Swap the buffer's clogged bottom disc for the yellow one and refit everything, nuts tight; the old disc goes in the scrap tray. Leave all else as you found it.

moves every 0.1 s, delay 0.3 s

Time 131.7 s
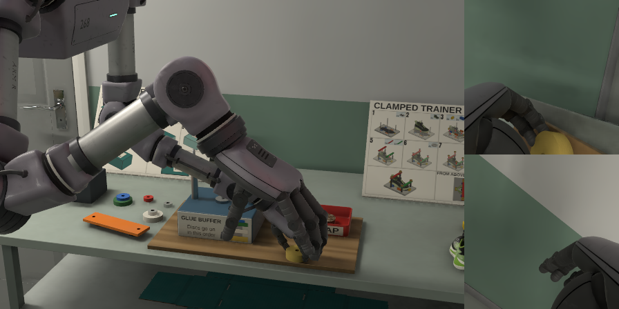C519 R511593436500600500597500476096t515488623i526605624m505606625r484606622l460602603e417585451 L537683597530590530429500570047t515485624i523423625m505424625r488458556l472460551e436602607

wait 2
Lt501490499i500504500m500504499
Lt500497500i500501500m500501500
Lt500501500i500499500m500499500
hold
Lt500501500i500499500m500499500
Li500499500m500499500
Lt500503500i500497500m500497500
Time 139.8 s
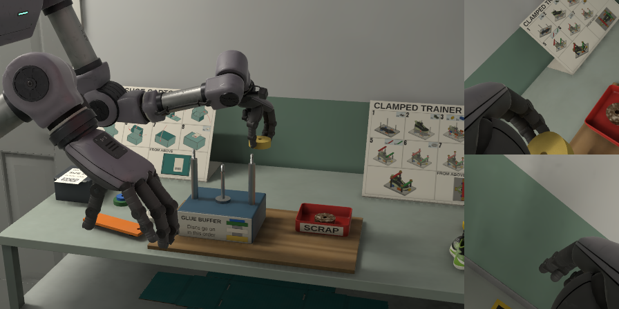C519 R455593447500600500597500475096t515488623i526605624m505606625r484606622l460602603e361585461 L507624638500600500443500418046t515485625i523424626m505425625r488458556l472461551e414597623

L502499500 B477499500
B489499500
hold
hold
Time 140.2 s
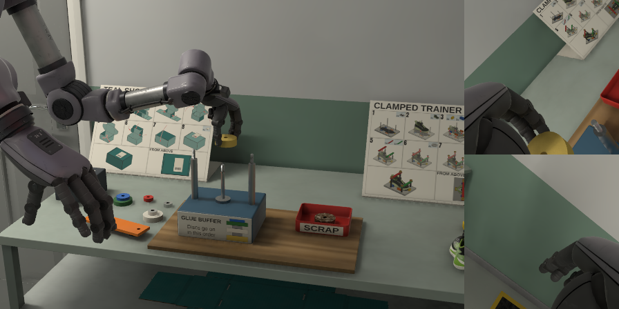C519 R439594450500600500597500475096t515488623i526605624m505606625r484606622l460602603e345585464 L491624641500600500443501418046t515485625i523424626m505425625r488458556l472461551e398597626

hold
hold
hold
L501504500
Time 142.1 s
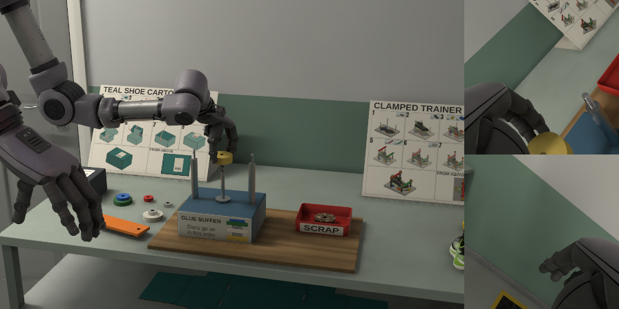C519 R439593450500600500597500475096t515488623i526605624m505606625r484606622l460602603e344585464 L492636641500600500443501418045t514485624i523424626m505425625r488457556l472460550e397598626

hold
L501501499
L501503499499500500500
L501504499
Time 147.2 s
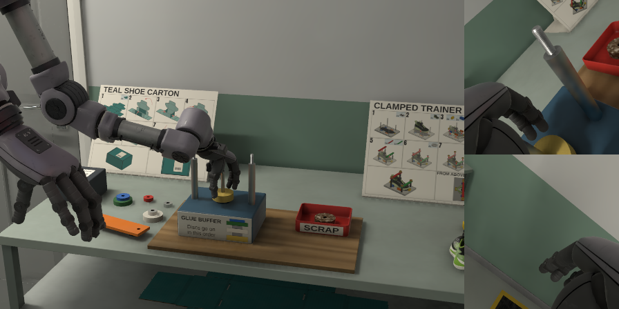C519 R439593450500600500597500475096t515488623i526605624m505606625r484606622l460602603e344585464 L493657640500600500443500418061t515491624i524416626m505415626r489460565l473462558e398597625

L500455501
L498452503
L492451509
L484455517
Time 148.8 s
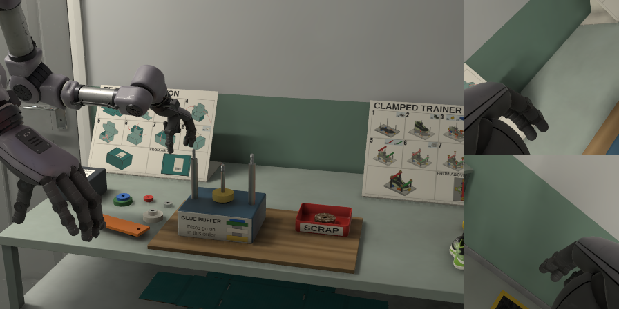C519 R439593450500600500597500475096t515488623i526605624m505606625r484606622l460602603e344585464 L460645674499600500443499418061t515491624i524416626m505415626r489460566l473462560e364592665

L488553512
L491552508
L494546505
L497535502
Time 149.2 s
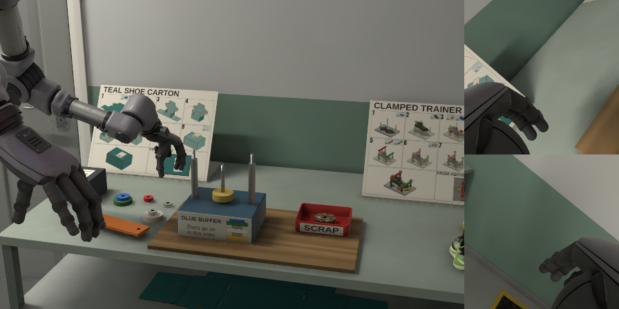C519 R439593450500600500597500475096t515488623i526605624m505606625r484606622l460602603e344585464 L453666680499600500443499418061t515491624i524416626m505415626r489460566l473462560e361593663

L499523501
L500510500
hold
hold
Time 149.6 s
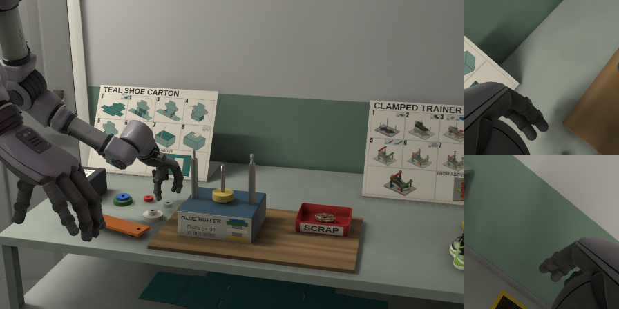C519 R439593450500600500597500475096t515488623i526605624m505606625r484606622l460602603e344585464 L451682682499600500443499418061t515491624i524416626m505415626r489460566l473462560e364597656

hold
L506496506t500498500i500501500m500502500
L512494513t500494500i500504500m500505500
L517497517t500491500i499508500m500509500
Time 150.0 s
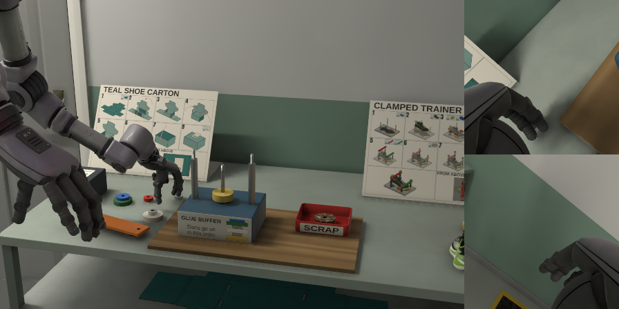C519 R439593450500600500597500475096t515488623i526605624m505606625r484606622l460602603e344585464 L451682682500600500443500418061t515491624i524416626m505415626r489460566l473462560e365597656

L515504516t500489500i499510500m500511500
L510504509t500490500i499510500m500506500
L504502504t500497500i500505500m500505500
Lt500498500i500504500m500503500
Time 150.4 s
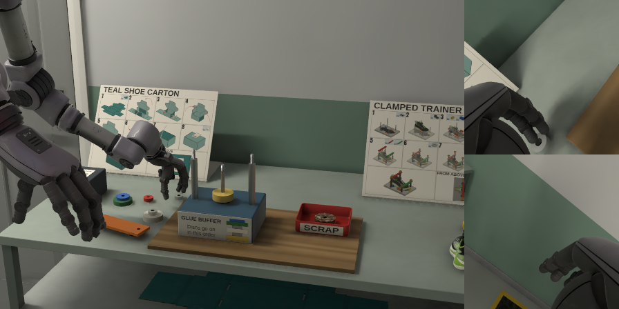C519 R439593450500600500597500475096t515488623i526605624m505606625r484606622l460602603e344585464 L457682687500600500443499418045t515483624i523423626m505423626r489460566l473462560e370596658

hold
L500499501t501500500
L500494504m500501500
L500489508t500498500
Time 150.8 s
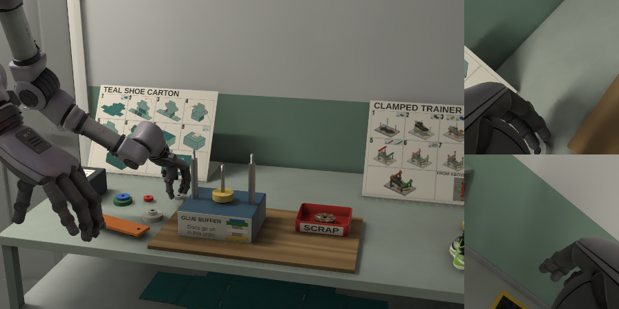C519 R439593450500600500597500475096t515488623i526605624m505606625r484606622l460602603e344585464 L458682688500600500443500418035t515479624i523429626m505429626r489460566l473462560e372596658

L501493515
L502502519
L502512515
L501517507
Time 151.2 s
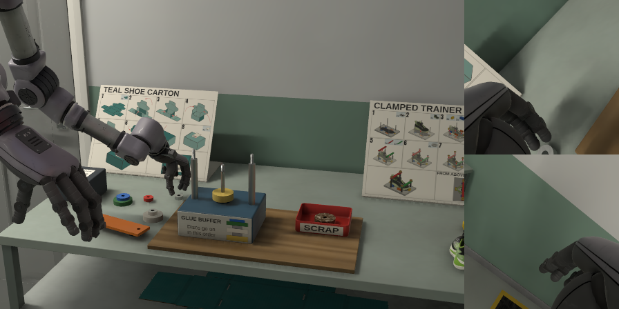C519 R439593450500600500597500475096t515488623i526605624m505606625r484606622l460602603e344585464 L458679692500600500443500418033t515477624i523430626m505430626r489460566l473462560e371595661

L499518501
L500514500
L500508501
hold
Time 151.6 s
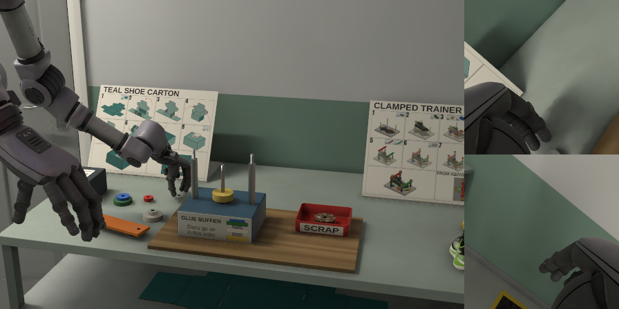C519 R439593450500600500597500475096t515488623i526605624m505606625r484606622l460602603e344585464 L458685696500600499443499418032t515477624i523430626m505430626r489460566l473462560e376595659

Li500499500
hold
Lt500499500i500502500m500502500
Lt500495500i500505500m500505500
hold
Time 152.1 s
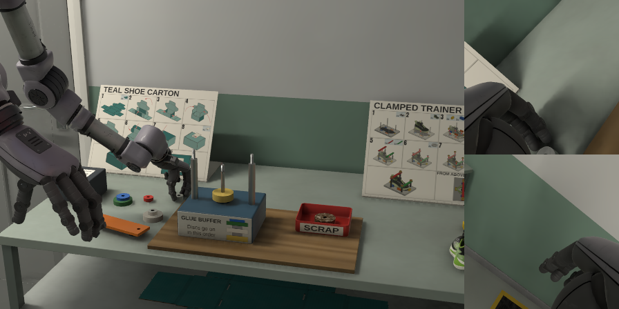C519 R439593450500600500597500475096t515488623i526605624m505606625r484606622l460602603e344585464 L459687696500600500443500418031t515476624i522431625m505430625r489460566l473462560e378595658

Lt500495500i499506500m500505500
Lt500496500i499506500m500505500
Lt500496500i499506500m500505500
Lt500501500i499507500m500501500
L499502499500500500500t500496499i500503499m500502499
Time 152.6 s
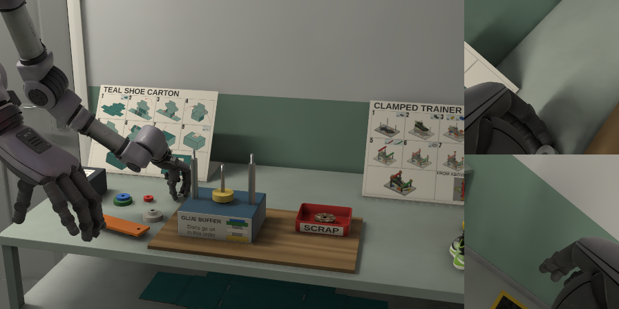C519 R439593450500600500597500475096t515488623i526605624m505606625r484606622l460602603e344585464 L459687696500600500443500418020t515472625i522437626m505436626r489460566l473462560e378595658

Lt501490497i500504498m500504498r500500498l500500498
L498502498t502483495i500505497m500507497r500500497
Li500506497l500500497
Li499507498m500507497r500500497
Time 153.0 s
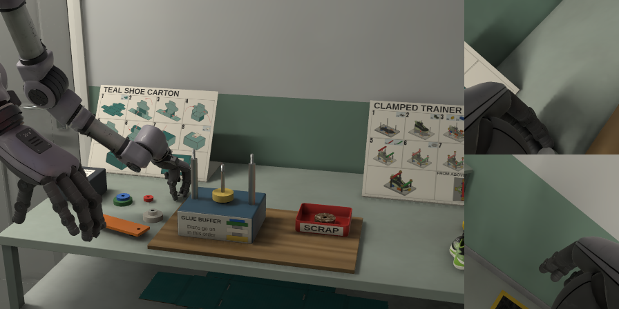C519 R439593450500600500597500475096t515488623i526605624m505606625r484606622l460602603e344585464 L459687696500600500443500418019t515472624i522439625m505438625r489460565l473462559e378595658

Lr500500497l500500498
Ll500500498
Lr500500497l500500498
hold
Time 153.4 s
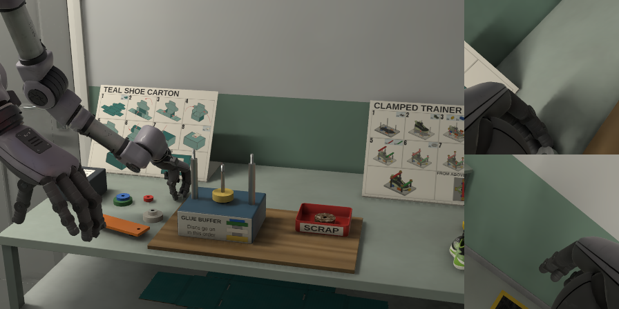C519 R439593450500600500597500475096t515488623i526605624m505606625r484606622l460602603e344585464 L459687696500600500443500418017t515470624i522439625m505438625r489460562l473462556e378595658

L499499500t501486496r500499497l500499498
L499492500
L500481500t501488497i500506498r500499498l500499498
L502467498t501490498i500505499m500505498r500499498l500499498
L504458494
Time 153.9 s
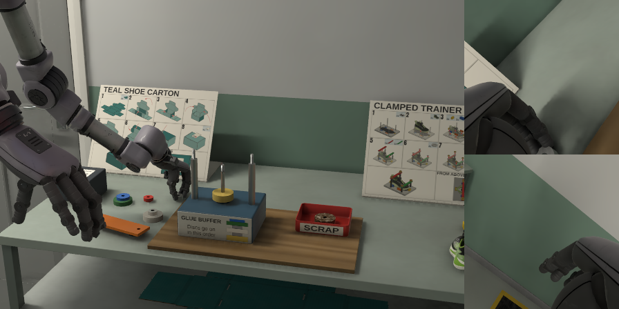C519 R439593450500600500597500475096t515488623i526605624m505606625r484606622l460602603e344585464 L458686696500600500443500418017t515470624i522439625m505438625r488459558l473461553e376595659

L507452487t501488497m500506498r500499499
L511450482t501486496i500506498r500499499l500499499
L515451476t501485496i499507498m500507498
L519453471m500508497r500499500
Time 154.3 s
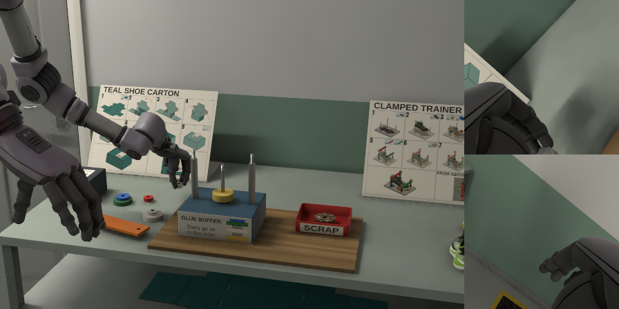C519 R439593450500600500597500475096t515488623i526605624m505606625r484606622l460602603e344585464 L459672694500600500443500418018t515471624i522439626m505438625r488458556l472460552e369592667

L521457466
L522462464
L524464460
L525469459
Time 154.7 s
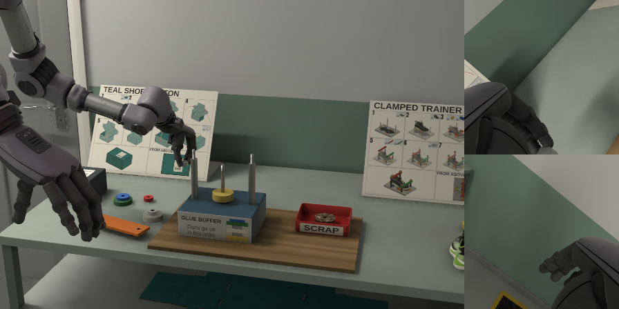C519 R439593450500600500597500475096t515488623i526605624m505606625r484606622l460602603e344585464 L467651682500600500443500418017t515470624i522439626m505437626r488457556l472460551e371591667

L527471456t501487497m500507497
L527475456t501489497i500506498
L529480454t501490497i500505498m500506497
L528486454
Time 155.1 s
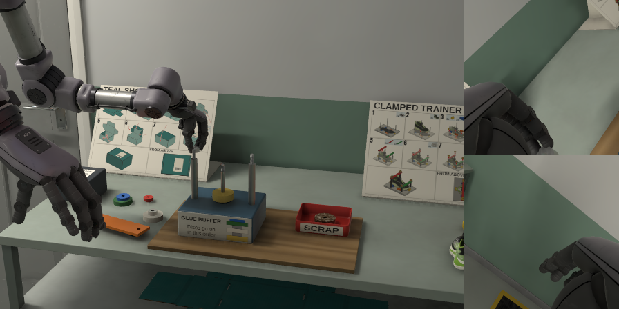C519 R439593450500600500597500475096t515488623i526605624m505606625r484606622l460602603e344585465 L477637665500600500443500418017t515470624i522439626m505437626r488457556l472460551e381597653

L527496456m500505498
L522506464
L513515478
L505519490
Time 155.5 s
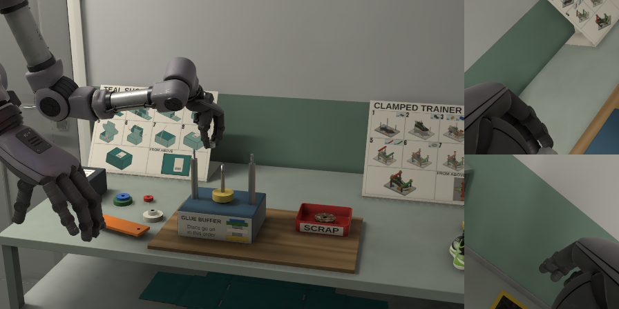C519 R439593450500600500597500475096t515488623i526605624m505606625r484606622l460602603e344585465 L488631649500600500443500418018t515471624i522439625m505438625r488457556l472460551e394598632

L500514499
L500506500
hold
hold
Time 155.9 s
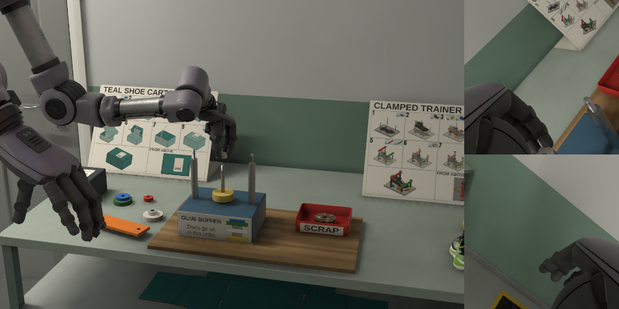C519 R439593450500600500597500475096t515488623i526605624m505606625r484606622l460602603e344585464 L492637641500600500443500418018t515471624i522439625m505438625r488457556l472460551e397597626

L500500500
L500502500
L501503499
L501504499
L501504499
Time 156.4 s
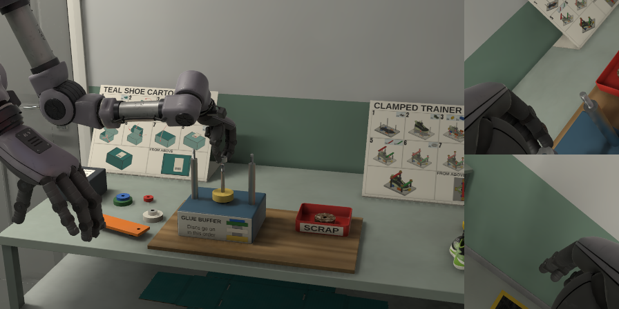C519 R439593450500600500597500475096t515488623i526605624m505606625r484606622l460602603e344585464 L493638641500600500443500418018t515471624i522439625m505438625r488457556l472460551e397598626

L500504500
L500503500
L500503500
L500503500
